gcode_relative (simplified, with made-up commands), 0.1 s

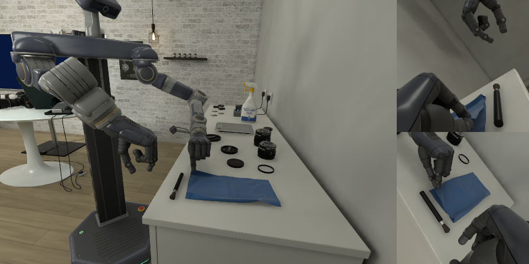R 620 -26 110, 0 0 -100, 31 95 0, 13, tips 15 27 124, 15 67 126, 7 44 74, -10 40 66, -22 39 60. L 580 161 34, 52 -37 -77, -64 42 -64, 0, tips 15 -41 125, 17 -52 126, 7 -45 63, -10 -43 56, -22 -42 51. Camera 1041 -164 346, -77 56 -31, 58 81 3

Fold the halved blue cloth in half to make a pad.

T1 G91 G1 X0.0 Y0.0 Z0.0 A0.0 B0.0 C0.0 S12.7
T2 G91 G1 X-2.1 Y0.8 Z-5.0 A0.0 B-0.5 C-0.2 S0.0
